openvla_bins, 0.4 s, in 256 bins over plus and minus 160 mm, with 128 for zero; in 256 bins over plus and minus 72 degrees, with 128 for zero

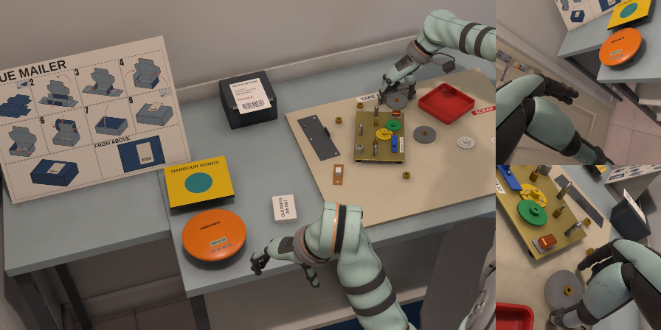R 362 -164 1792, 8 69 71, -98 17 -6, 41, tips 13 4 104, 13 78 105, 5 37 61. L 67 187 1251, 8 70 71, 91 23 -33, 81, tips 13 10 103, 18 -89 104, 3 -89 105. Base. Camera 1222, -8 -70 -71

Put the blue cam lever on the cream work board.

127 120 119 128 128 128 127 128 125 128 128 128 128 128 128 129 128 128 128 128 128 128 255 128 128 128 128 128 128 128 128 128 128 128 128
